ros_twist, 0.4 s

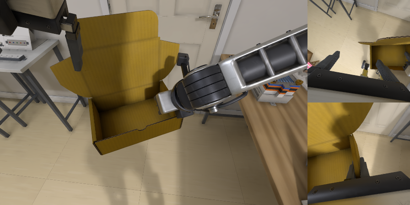R 418 -58 204, 56 18 -81, 31 -95 0, 9. L 346 179 409, 25 27 -93, 6 -96 -27, 110. Base. Head -2 47. Camera 120 -3 532, 68 -3 -73, -4 -100 0

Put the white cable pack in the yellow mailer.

right_twist: {linear: {x: 0.000, y: 0.000, z: 0.000}, angular: {x: 0.00, y: 0.00, z: 0.00}}
right_gripper: {position: 0.007}
left_twist: {linear: {x: 0.000, y: 0.000, z: 0.000}, angular: {x: 0.00, y: 0.00, z: 0.00}}
left_gripper: {position: 0.110}
cmd_vel: {linear: {x: 0.279, y: -0.003}, angular: {z: -0.043}}
head: {pan: 0.00, tilt: 0.00}
